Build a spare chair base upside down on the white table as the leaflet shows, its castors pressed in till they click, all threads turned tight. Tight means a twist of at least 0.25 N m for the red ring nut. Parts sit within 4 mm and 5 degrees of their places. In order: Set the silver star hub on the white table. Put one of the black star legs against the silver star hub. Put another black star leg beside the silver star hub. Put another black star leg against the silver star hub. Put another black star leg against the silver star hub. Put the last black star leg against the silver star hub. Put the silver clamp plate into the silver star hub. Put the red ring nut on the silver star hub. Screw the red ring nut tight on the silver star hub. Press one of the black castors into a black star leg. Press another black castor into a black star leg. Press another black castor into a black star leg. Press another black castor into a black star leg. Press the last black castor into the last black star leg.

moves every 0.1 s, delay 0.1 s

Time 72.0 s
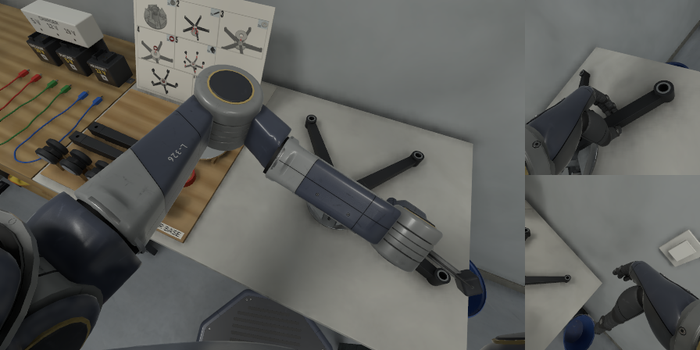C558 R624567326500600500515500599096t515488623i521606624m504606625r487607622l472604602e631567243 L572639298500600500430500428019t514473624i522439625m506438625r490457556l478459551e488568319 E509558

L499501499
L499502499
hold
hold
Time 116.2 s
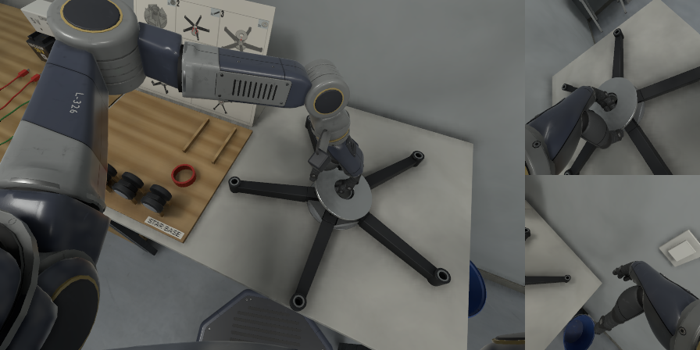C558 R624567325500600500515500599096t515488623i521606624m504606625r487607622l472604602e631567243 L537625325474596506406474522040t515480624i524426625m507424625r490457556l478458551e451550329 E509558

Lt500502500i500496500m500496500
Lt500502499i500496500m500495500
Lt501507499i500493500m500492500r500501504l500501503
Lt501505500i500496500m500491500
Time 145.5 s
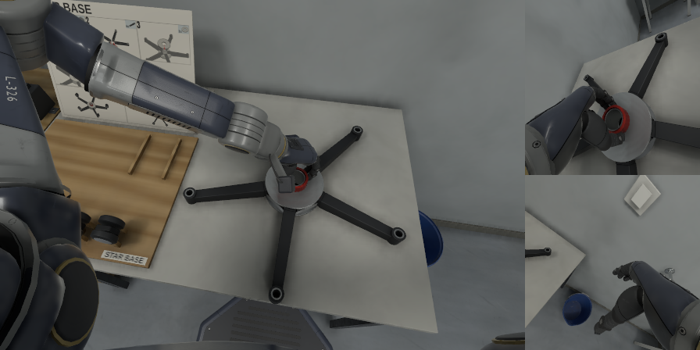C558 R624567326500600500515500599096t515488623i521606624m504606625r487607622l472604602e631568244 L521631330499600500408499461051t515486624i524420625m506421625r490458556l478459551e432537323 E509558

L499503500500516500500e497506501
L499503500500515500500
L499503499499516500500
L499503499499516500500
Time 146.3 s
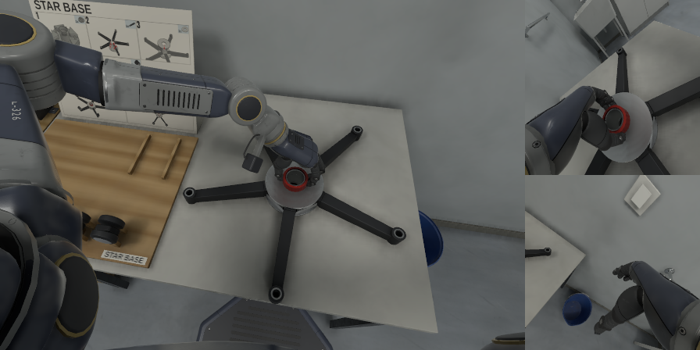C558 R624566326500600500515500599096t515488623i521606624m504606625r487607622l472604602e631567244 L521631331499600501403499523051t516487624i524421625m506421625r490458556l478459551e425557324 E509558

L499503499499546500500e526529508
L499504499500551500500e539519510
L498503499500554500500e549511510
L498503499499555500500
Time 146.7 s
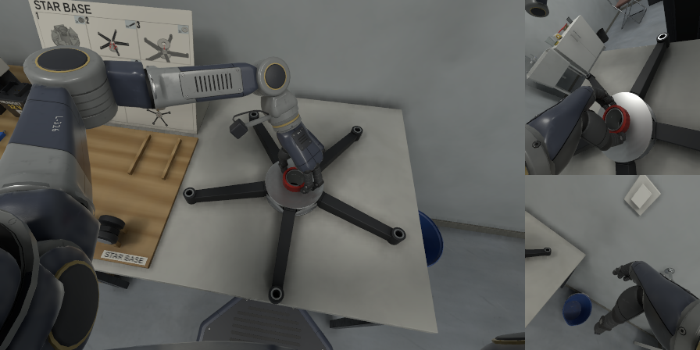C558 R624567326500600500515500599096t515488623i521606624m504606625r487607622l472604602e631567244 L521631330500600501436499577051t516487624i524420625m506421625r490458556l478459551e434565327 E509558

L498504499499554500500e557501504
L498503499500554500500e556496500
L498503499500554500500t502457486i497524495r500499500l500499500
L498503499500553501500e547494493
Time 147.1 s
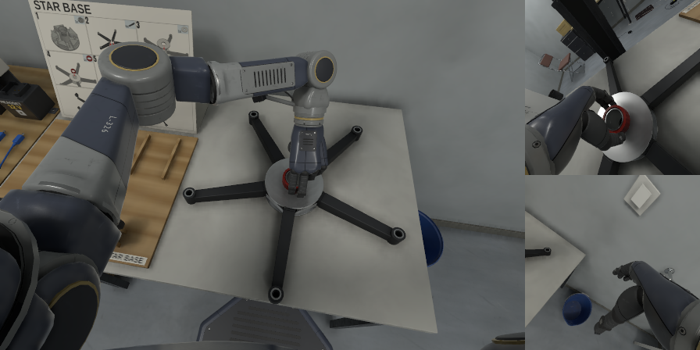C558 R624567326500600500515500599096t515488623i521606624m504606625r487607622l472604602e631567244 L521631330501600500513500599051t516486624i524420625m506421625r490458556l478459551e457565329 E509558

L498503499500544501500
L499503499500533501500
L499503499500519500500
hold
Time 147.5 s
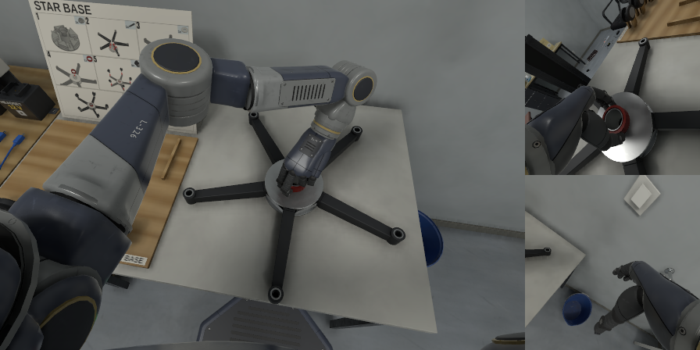C558 R624567326500600500515500599096t515488623i521606624m504606625r487607622l472604602e631567244 L521631330500600500566500575051t515487624i523420625m505421625r490457556l478458551e472563327 E509558

hold
hold
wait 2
Le500511499
Lt502461489i498522496m501519495e499516499
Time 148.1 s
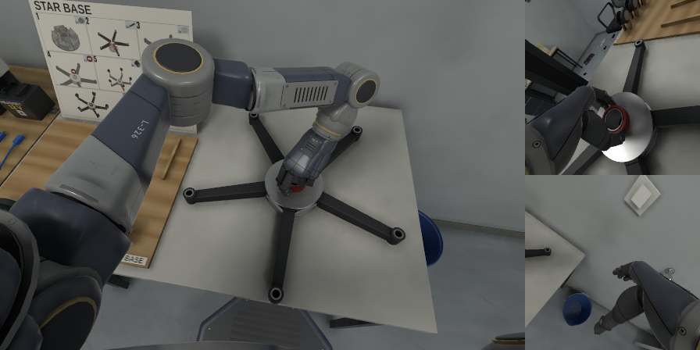C558 R624567326500600500515500599096t515488623i521606624m504606625r487607622l472604602e631567244 L521631330500600500568500574051t515487624i523420625m505421625r490457556l478458551e472563327 E509558

L499502499t500481497i499510499m501509498
L499501499t500501500i500499500m499500500
L499500500t500502500i500498500m499498500
L499499500t500503500i500497500m499497500
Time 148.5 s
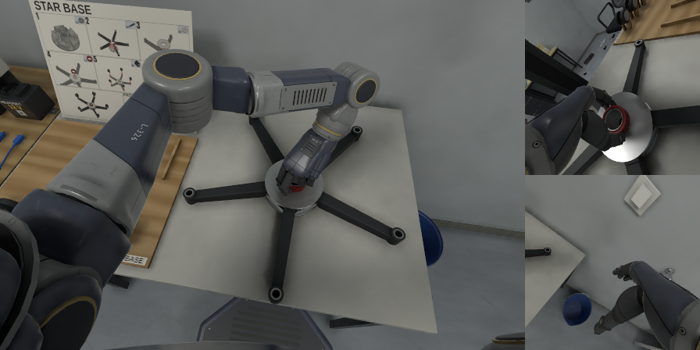C558 R624567326500600500515500599096t515488623i521606624m504606625r487607622l472604602e631568244 L521631330500600500568500574053t515488624i524420625m506420625r490457556l478458551e472566327 E509558

L499499499t500503500i500497500m500497500
Lt500508500i500492500m501493500r500502502l500501501
L499499499500494500500t500505500i500494500m501494500r500501504l501502505
L499499499500485500500t500502500i500499500m501498500l500501503e496500502
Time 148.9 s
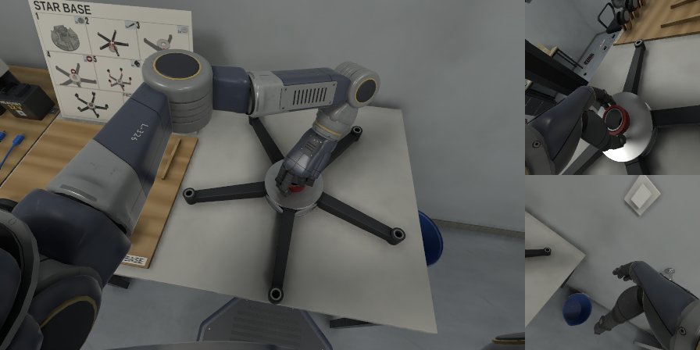C558 R624567326500600500515500599096t515488623i521606624m504606625r487607622l472604602e631567243 L521631330500600500568500574062t515492624i524415625m505416625r490458557l478458551e472566326 E509558

L498500499500471500500t500498500r500501506l501502505
L498500500500458500500r500501505l500500503
L498500499500451500500r500501505e463509505
L499499499500450500500r500500502l500500502
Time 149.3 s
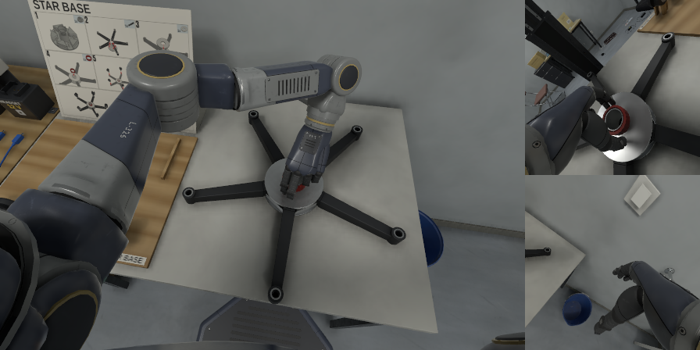C558 R624566326500600500515500599096t515488623i521606624m504606625r487607622l472604602e631567244 L521631330500600500531500595065t515494624i524413625m506413625r490460563l479460557e464568328 E509558

L499499499500449499500r500500502
L499500499500449499500
L499499499500449500500l500501501e450509492
L499499499500449500500
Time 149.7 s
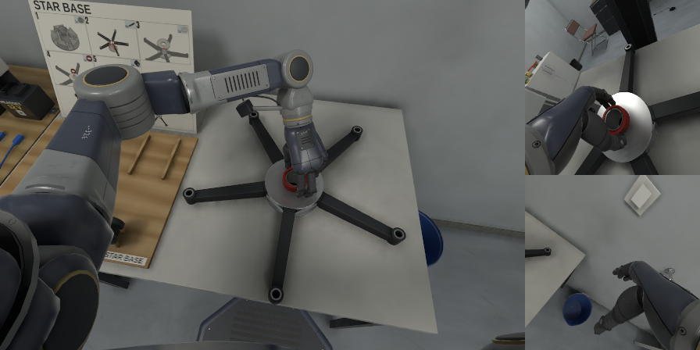C558 R624567325500600500515500599096t515488623i521606624m504606625r487607622l472604602e631567243 L521631330499600500456500590065t515493624i524414625m506413625r490460566l479460559e443573327 E509558

L498500499501450499500e455497488
L499500499501451499500
L499499498500458499500e476475494
L499499498500467499500e490458500
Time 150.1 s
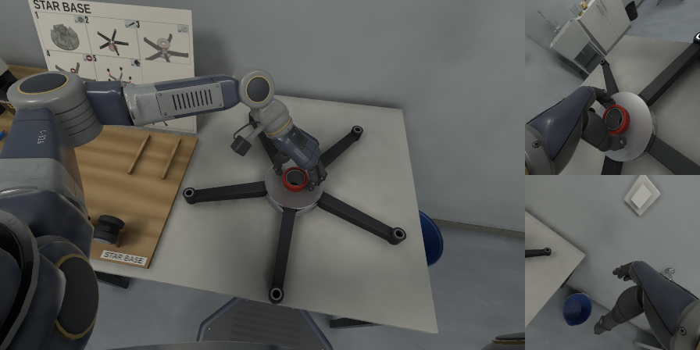C558 R624566325500600500515500599096t515488623i521606624m504606625r487607622l472604602e631567243 L521631330499600500406499533065t515493624i524414625m506413625r490460566l478461559e424571322 E509558

L499500499500472500500e500450502
L499500499500474500500e509452502
L499499499500475500500e515453501
L499500498500477500500
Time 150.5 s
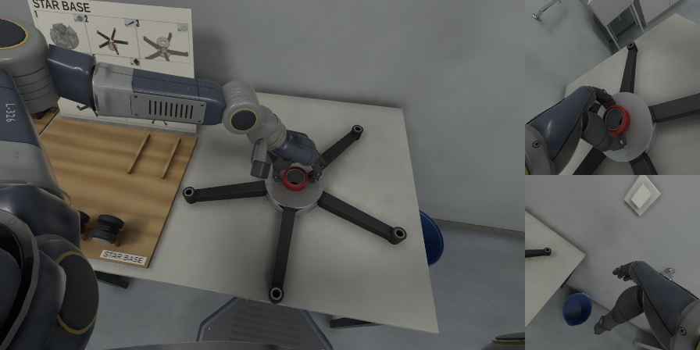C558 R624566326500600500515500599096t515488623i521606624m504606625r487607622l472604602e631567244 L521630330499600500401499488065t515493624i524414625m506413625r490460566l478461559e423551323 E509558

L499500498500478500500
L499499499500477499500
L499500499500474499500
R498499499 L500500500500465500500e509527508
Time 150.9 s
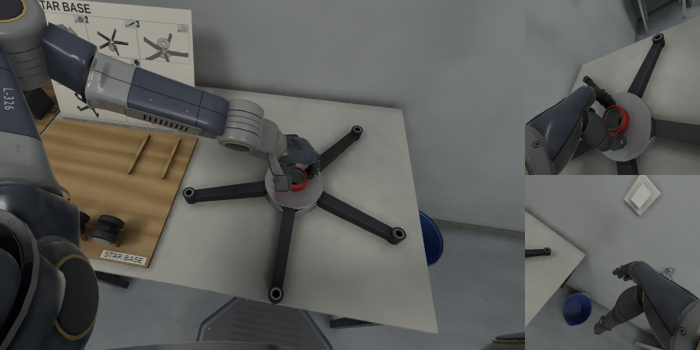C558 R624566326500600500515500599096t515488623i521606624m504606625r487607622l472604602e631567244 L521630330500600500411500455065t515493624i524414625m506413625r490460566l478461559e426545323 E509558

L500499500500456500500
L500499500501451500500e537526512
L500500500501449501500e549519511
L500500499500449501500
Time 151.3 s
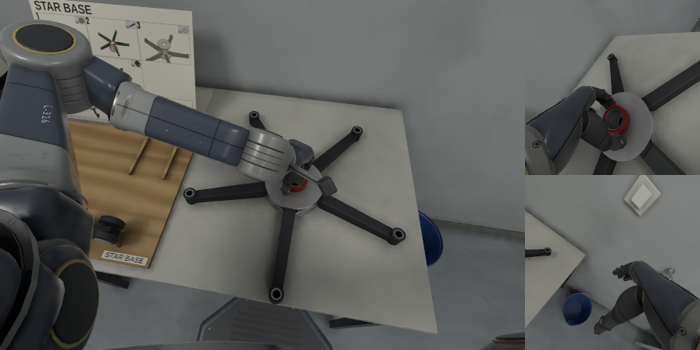C558 R624567325500600500515500599096t515488623i521606624m504606625r487607622l472604602e631568243 L521631330501600499454500411065t515493624i524414625m506413625r490460566l478461559e435558327 E509558

L499500498500452501500e547520503
L498500498500470501500
hold
hold
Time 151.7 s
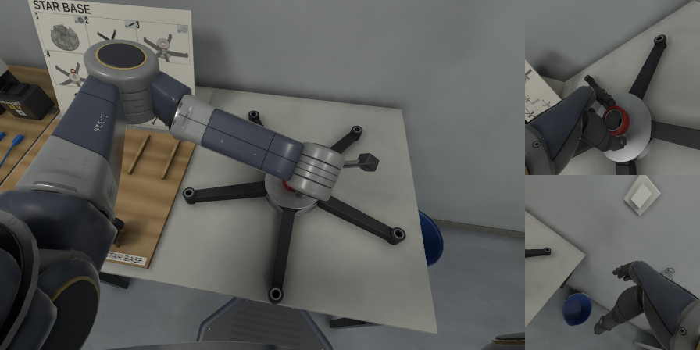C558 R624567326500600500515500599096t515488623i521606624m504606625r487607622l472604602e631567243 L521631330501600500517500401065t515493624i524414625m506413625r490460566l478461559e453565329 E509558

hold
hold
hold
Lt500491500i500508500m500508500
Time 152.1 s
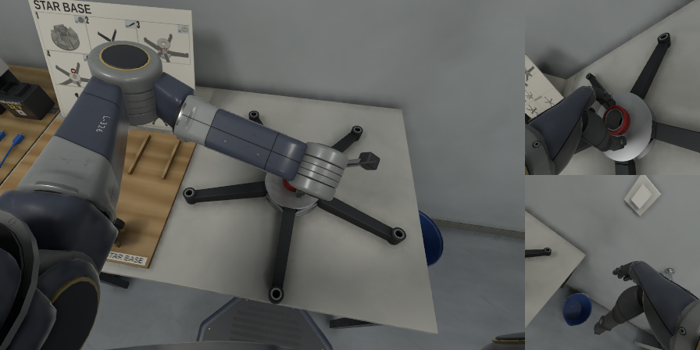C558 R624566326500600500515500599096t515488623i521606624m504606625r487607622l472604602e631567244 L521631330500600500518500402065t515493624i524414625m506413625r490460566l478461559e454565329 E509558

Lt500488500i500512500m500512500
Lt500488500i500512500m500512500
Lt500494500i500502500m500502500r500500499
Lt501477496i499509498m500509497r500500497l501499498
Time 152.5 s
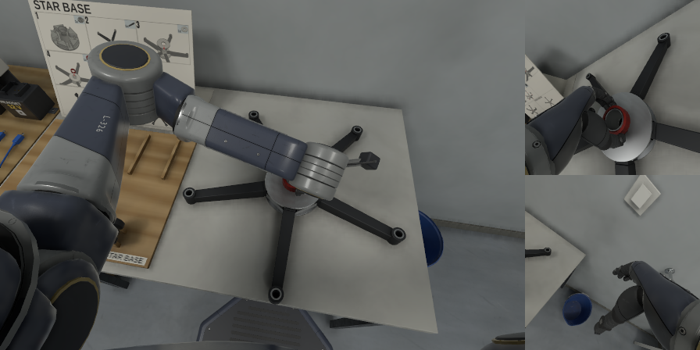C558 R624566325500600500515500599096t515488623i521606624m504606625r487607622l472604602e631567243 L521631330500600500518500402054t515489625i524420626m506420626r490460566l478461559e454565329 E509558

Lt503461490i498517497m499516495
Lt504457487i498520496m499520494r500500497l501499497
Lt504457486i498523495m499523493r500500497
L499500500500504500500i498524495m500523493l500500498
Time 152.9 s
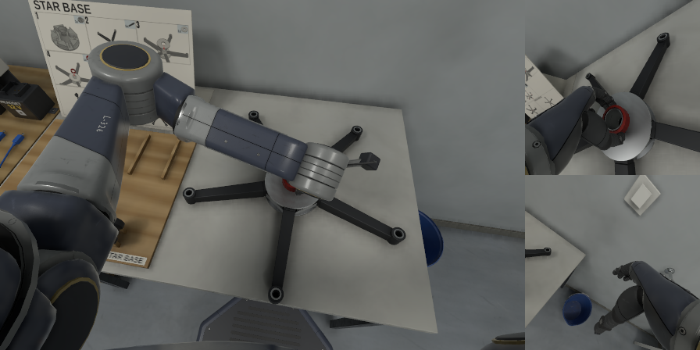C558 R624566326500600500515500599096t515488623i521606624m504606625r487607622l472604602e631567243 L521631330500600500517500402051t515486624i524420625m506419625r490460563l479460557e453565329 E509558

L499502500500512500500r500500497l500500498
L499503500500525500500r500500497l500500498e477492500
L499503500500540500500e462485498
L499503500500550500500r500499497l500499498e450479494
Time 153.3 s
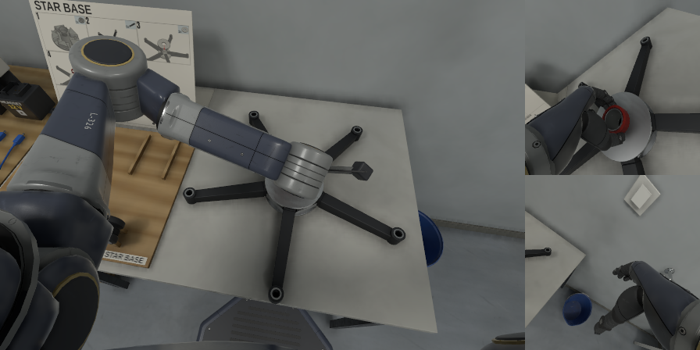C558 R624567326500600500515500599096t515488623i521606624m504606625r487607622l472604602e631568244 L521631330500600500489500401051t515486624i524421625m506420625r491460560l479460554e448563329 E509558

L499503499500554499500e451477490
L498503499500550499500
L498504499500542500500t504456486i497522496m500521494r499499499l500499498
L498504498499536500500e493470493
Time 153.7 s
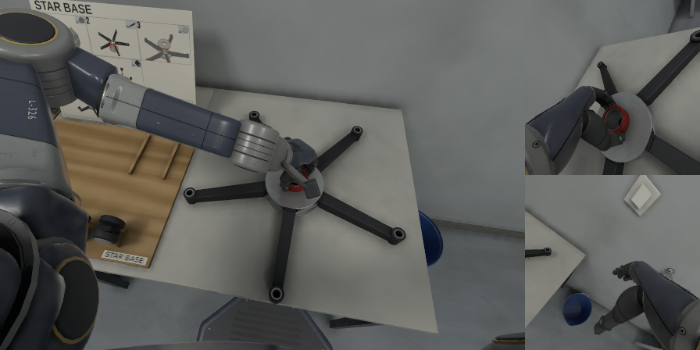C558 R624567326500600500515500599096t515488623i521606624m504606625r487607622l472604602e631568244 L521631330500600500424500435051t515487624i524421625m506420625r491459557l479459553e430553325 E509558

L498504498499532500500e505465495
L498503499500526499500r500499499e509474497
L498503500500521499500e501495499
L499503500500519500500
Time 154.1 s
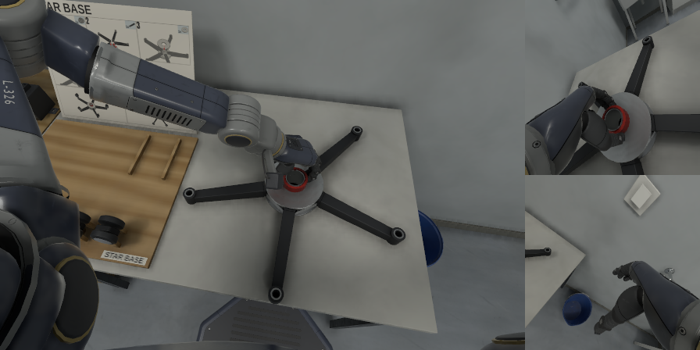C558 R624567326500600500515500599096t515488623i521606624m504606625r487607622l472604602e631568244 L521631330500600500403500474051t515486624i523421625m506420625r490458556l478458551e429539323 E509558

L499503500500520500500
L499503500500521500500
L499503500500527500500
L499503499499535500500e502542503
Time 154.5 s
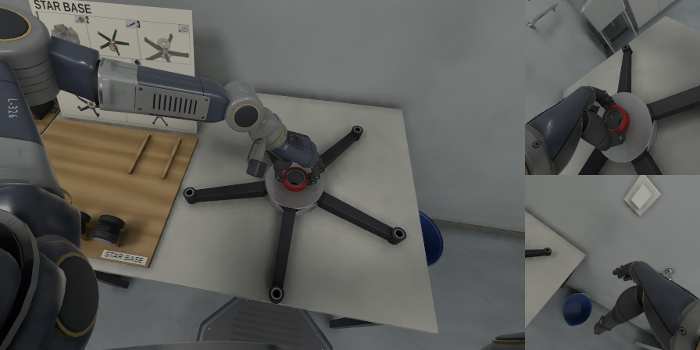C558 R624566326500600500515500599096t515488623i521606624m504606625r487607622l472604602e631567244 L521631330500600501400500505051t516487624i524420625m506420625r490458556l478458551e424550323 E509558

L499503499499540500500
L499503499500546500500e528528508
L499503499500551500500e540517510
L499504499500554500500
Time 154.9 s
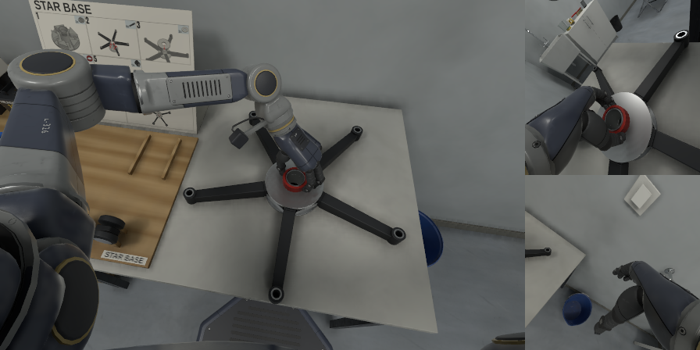C558 R624567326500600500515500599096t515488623i521606624m504606625r487607622l472604602e631567244 L521631330500600500423500564051t516486624i524420625m506420625r490458556l478458551e430565325 E509558

L499504499500555500500e557504508
L499503499500554501500e558497504
L499503499500554501500t502457486r500499500
L499503499500554501500e554496496
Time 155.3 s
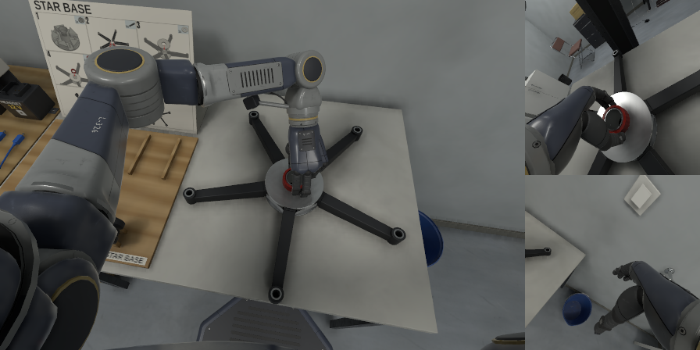C558 R624567326500600500515500599096t515488623i521606624m504606625r487607622l472604602e631567244 L521631330500600500505500600051t516486624i524420625m506420625r490457556l478458551e458566329 E509558

L499503499500552500500
L499503499500544500500e533493493
L499503499500532501500
L499503499500517501500
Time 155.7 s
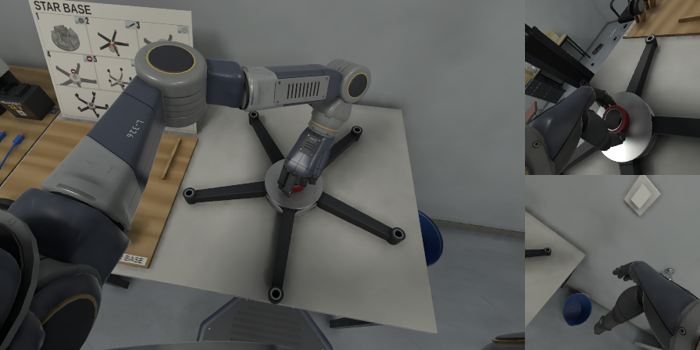C558 R624567326500600500515500599096t515488623i521606624m504606625r487607622l472604602e631568244 L521632330500600500561500580051t516486624i524420625m506420625r490457556l478458551e470564327 E509558

hold
hold
L499502499t501468492i499516497m500516496
L499501499t500491499i500505499m500505499
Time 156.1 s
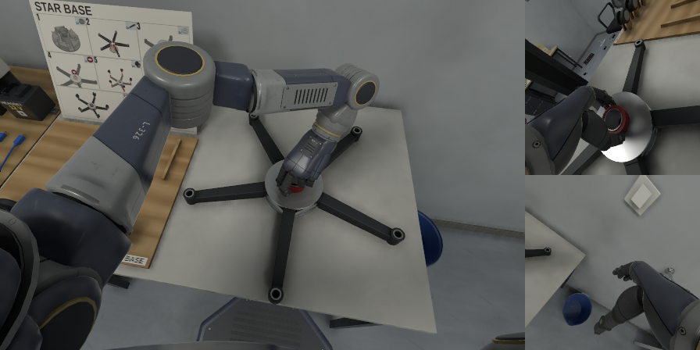C558 R624567326500600500515500599096t515488623i521606624m504606625r487607622l472604602e631568243 L521632330500600500568500574051t515486624i524420625m506420625r490457556l478458551e473563327 E509558

L499500499t500501500i500499500m500499500
L499499499t500502500i499498500m500498500
Lt500503500i499497500m500497500
L499499499500499500500t500504500i500496500m500496500
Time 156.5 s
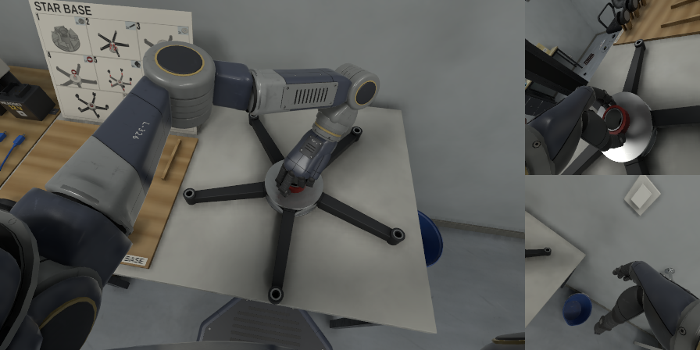C558 R624567326500600500515500599096t515488623i521606624m504606625r487607622l472604602e631568243 L521632330500600500568500574056t515489624i524418625m506418625r490457556l478458551e473563326 E509558

L499499499500492500500t500507500i500492500m500493500r500500503l500501501
L499499499500482500500t500504500i500495500m500496500r500502506l501502505
L498500499500467499500t500501500i500499500m500499500r500501504l500502504e479505505
L498500500500455499500i500502500r500502506l501501506
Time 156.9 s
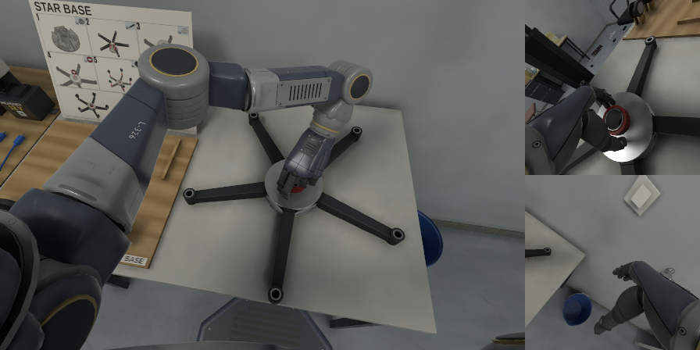C558 R624567325500600500515500599096t515488623i521606624m504606625r487607622l472604602e631568243 L521632330500600500551500586068t515495624i523412625m506412625r490458560l479460554e470564327 E509558

L498499500500450500500t500498500l500501504e461507506
L499499499500449500500m500501500r500502503l500501504
L499499499500449499500r500500502l500500502e449504500
L499499499500450499500
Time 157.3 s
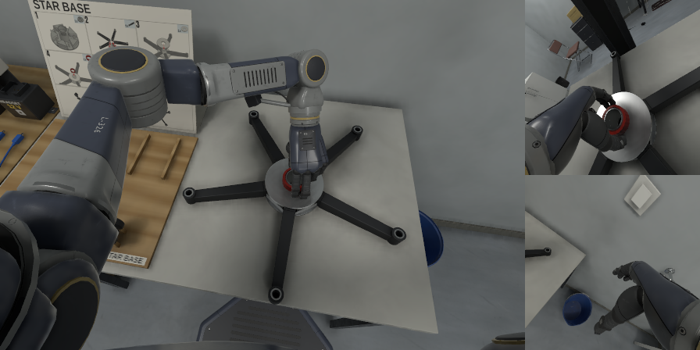C558 R624566325500600500515500599096t515488623i521606624m504606625r487607622l472604602e631567243 L521631330499600500478500598065t515493624i524413625m506413625r490460565l478461559e453566329 E509558

L499499499500450500500r500500501e451499493
L499499499500449499500e452494490
L499500499501449499500e457485489
L499500499500451499500
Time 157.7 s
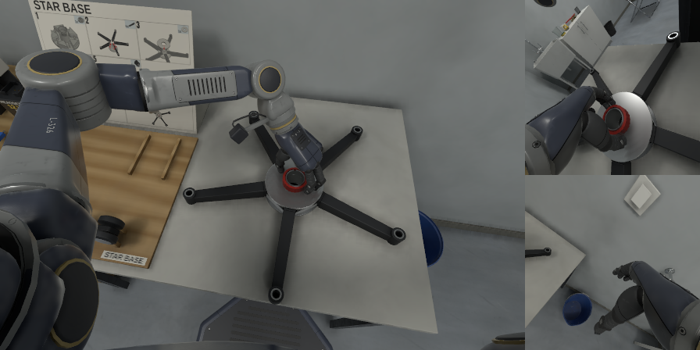C558 R624567325500600500515500599096t515488623i521606624m504606625r487607622l472604602e631567243 L521631330499600500416499554064t515493624i524413625m506414625r490460566l479461560e432565326 E509558

L499499498500460499500e484466494
L499499498501470499500e501457498
L499500499501474500500
L499500499500476500500e524450498
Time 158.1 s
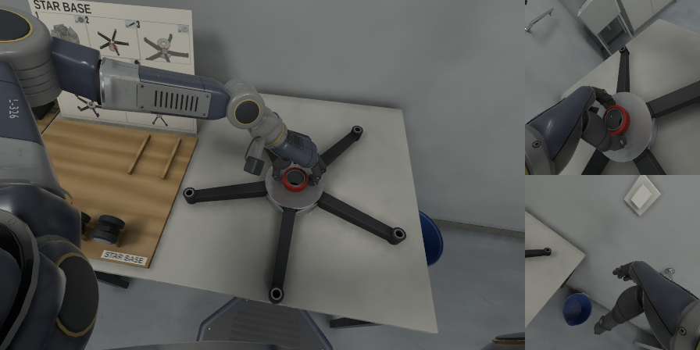C558 R624567326500600500515500599096t515488623i521606624m504606625r487607622l472604602e631568243 L521631330500600500400500500064t515493624i524413625m506414625r490460566l479461560e424551323 E509558

L499500499500480499500
L499499499500484499500e528462494
L499499498499486500500e516483497
L499500497499486500500
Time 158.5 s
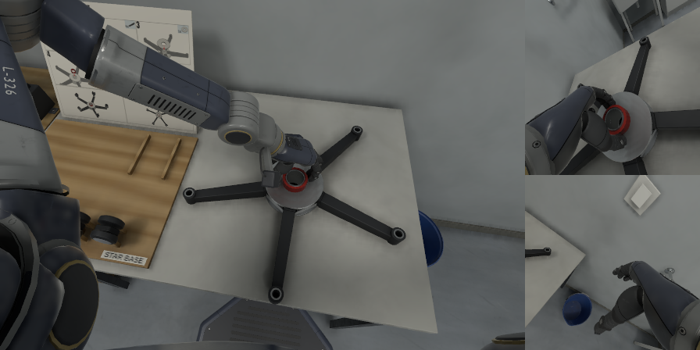C558 R624567326500600500515500599096t515488623i521606624m504606625r487607622l472604602e631567243 L521631330500600500404500472064t515493624i524413625m506414625r490460566l479461560e435530322 E509558

L499500499500486500500
L499499500500486500500
L500499500500486500500
L500500499501476500500
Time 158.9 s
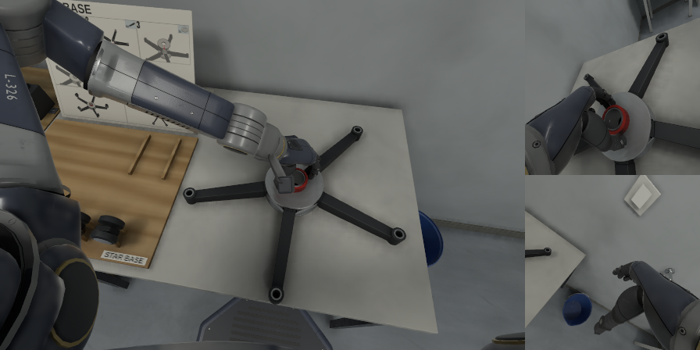C558 R624566326500600500515500599096t515488623i521606624m504606625r487607622l472604602e631567243 L521631330500600499412499453064t515493624i524413625m506414625r490460566l479461560e433535323 E509558

L499500499501461500500e508536510
L499499500501452500500
L500499500500450500500e541523511
L500499499500462500500
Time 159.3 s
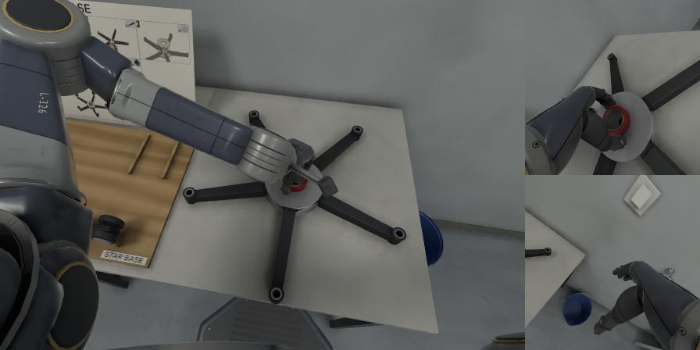C558 R624566326500600500515500599096t515488623i521606624m504606625r487607622l472604602e631567243 L521631330500600500454500411064t515493624i524413625m506414625r490460566l479461560e436549327 E509558

L499500498501483500500
hold
hold
hold
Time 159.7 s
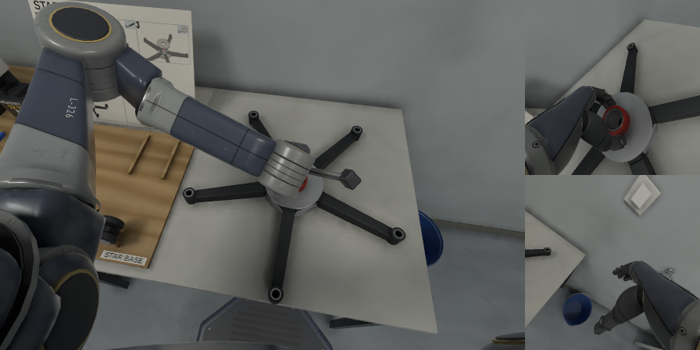C558 R624567326500600500515500599096t515488623i521606624m504606625r487607622l472604602e631567243 L521631330501600500477501403064t515493624i524413625m506414625r490460566l479461560e445553329 E509558

hold
hold
Le495517500
Re500500500 Le490532500
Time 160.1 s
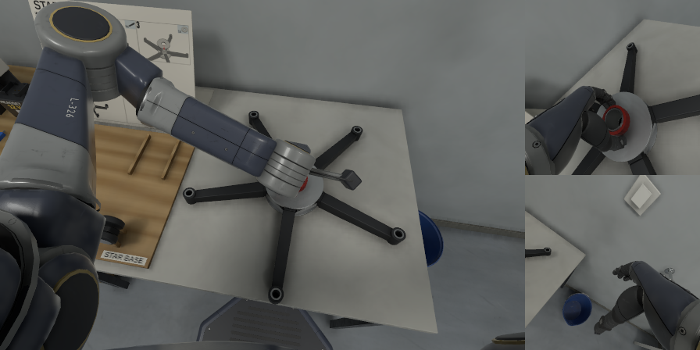C558 R624567326500600500515500599096t515488623i521606624m504606625r487607622l472604602e631567243 L521631330500600500477501403064t515493624i524413625m506414625r490460566l479461560e445553329 E509558

L499500500e490536498
L499499500500500500500e491536496
Le493537494
Le494537492
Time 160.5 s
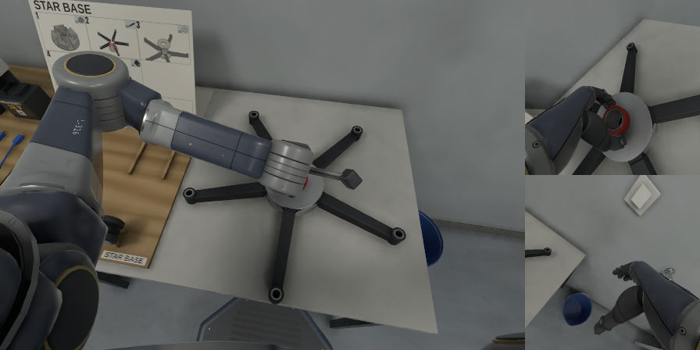C558 R624567325500600500515500599096t515488623i521606624m504606625r487607622l472604602e631567243 L521631330500600500477500403064t515493624i524413625m506414625r490460566l479461560e441568328 E509558

Le495532492
hold
L499500499
hold
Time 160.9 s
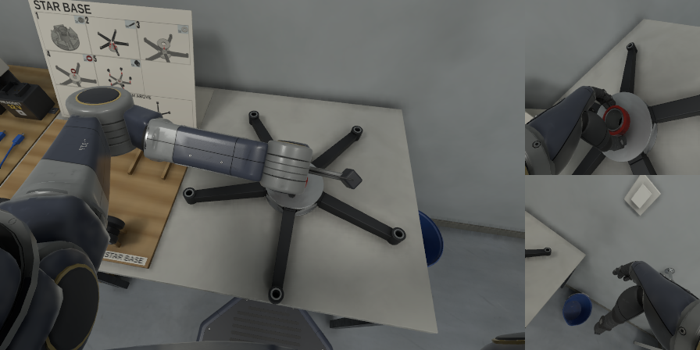C558 R624567326500600500515500599096t515488623i521606624m504606625r487607622l472604602e631567243 L521631330500600500477500403064t515493624i524413625m506414625r490460566l479461560e439580325 E509558

hold
Lt500494500i500505500m500505500
Lt500487500i500512500m500512500
Li500512500m500512500
Lt499500500i500504500m500504500
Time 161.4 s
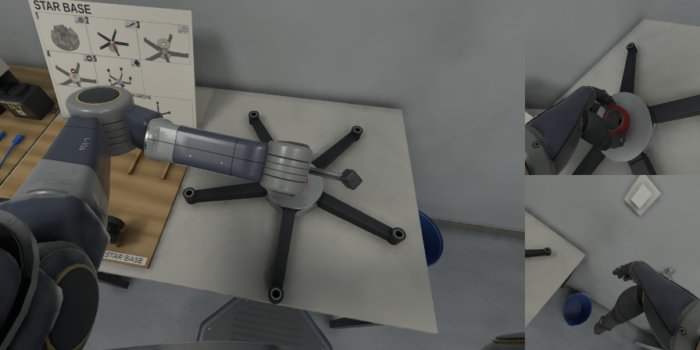C558 R624567326500600500515500599096t515488623i521606624m504606625r487607622l472604602e631567243 L521631330500600500477500403054t515488624i524419625m506419626r490460566l479461560e439580325 E509558

Lt501483498i499506499m500506498r500500499l500500499
Lt502466493i498514498m499514496r500500497l501500497
Lt504456487i498520496m499519494
Lr500500497
L499500500500502500500t504456486i498523495m500522493r500500497l501500498
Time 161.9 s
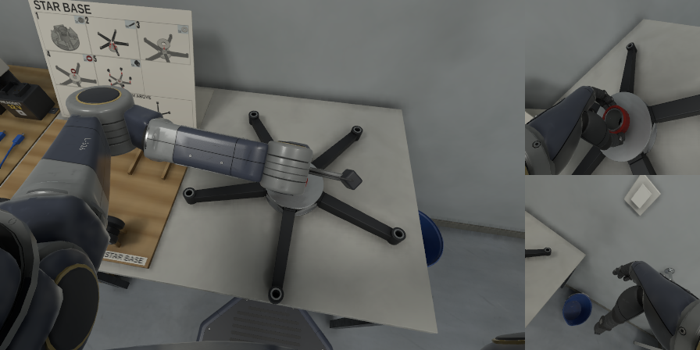C558 R624567325500600500515500599096t515488623i521606624m504606625r487607622l472604602e631567243 L521631330500600500477500403051t515486624i524420625m505420625r490460563l479461557e439580325 E509558

L499502500500509500500t504457486l500500498
L499504500500519500500r500500497l500500498
L499504500500534500500r500500497l500500498
L499504499500546500500e459482491
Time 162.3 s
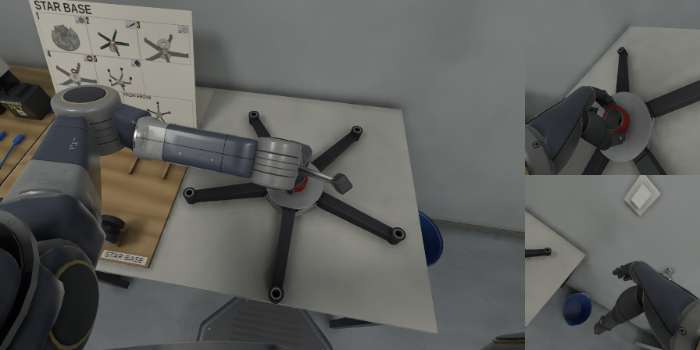C558 R624567326500600500515500599096t515488623i521606624m504606625r487607622l472604602e631567244 L521631330500600500457500410051t515486624i524420625m505420625r491460560l479461555e434579325 E509558

L499504499500546500500r500499498l500499498e467476493
L499504499499541500500e479469497
L498504499499537500500e488469499
L498504499500533499500r499499498l500499499e496477500
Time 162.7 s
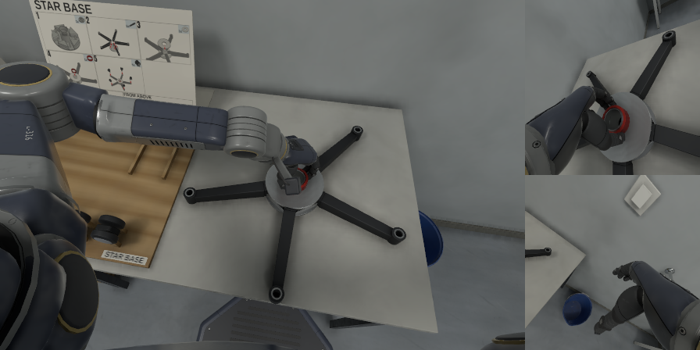C558 R624567326500600500515500599096t515488623i521606624m504606625r487607622l472604602e631567244 L521631330499600500411499455051t515486624i524420625m505420625r491459558l479460552e421567322 E509558

L498504500500531499500e500493500
L499503500500531500500
L499504500500533500500r500498499l500499499e504518501
L499504499500536499500e509523502
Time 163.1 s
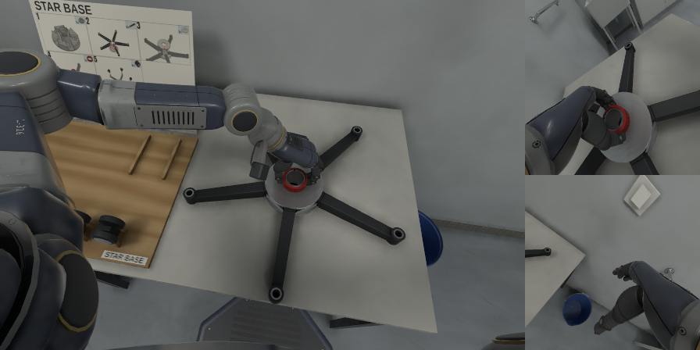C558 R624567326500600500515500599096t515488623i521606624m504606625r487607622l472604602e631567244 L521632331499600500400499501051t516486624i524420625m506420625r490459556l478459552e420563322 E509558

L499504499499538499500e516523504
L499504499499539500500e525518507
L499504499500541500500e532512509
L499503499500538500500e533508508
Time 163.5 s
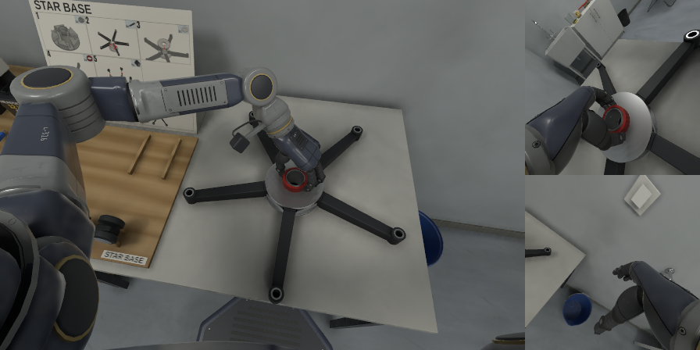C558 R624566326500600500515500599096t515488623i521606624m504606625r487607622l472604602e631567244 L521631330500600500422500562051t516486624i524420625m506420625r490457556l478458551e431571325 E509558

L499503499500533500500
L499503499500528500500
L499503499500524500500e525499504
L499503499499519500500
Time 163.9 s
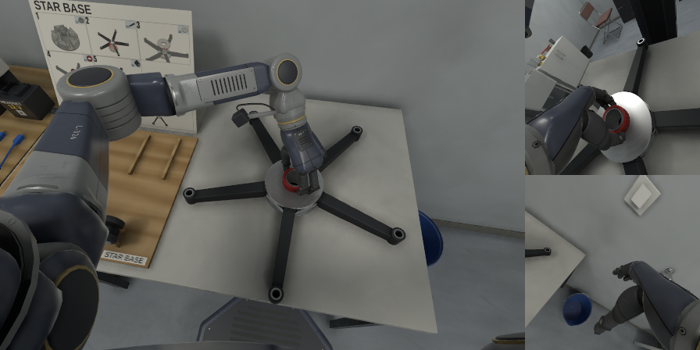C558 R624567326500600500515500599096t515488623i521606624m504606625r487607622l472604602e631567243 L521632330500600500451500587051t516486624i524420625m506420625r490457556l478458551e440572327 E509558

L499503499499516500500
L499503499500512500500
L499503499500507500500t502456485
L499503499500507500500
